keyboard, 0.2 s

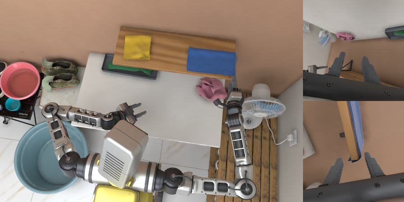R 366 1208 519, 9 20 98, 1 -98 20, 51. L -80 1334 426, 73 50 47, -53 -3 85, 40. Base. Camera 2320, -2 94 33, 100 2 0

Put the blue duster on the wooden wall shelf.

R> d1 w14
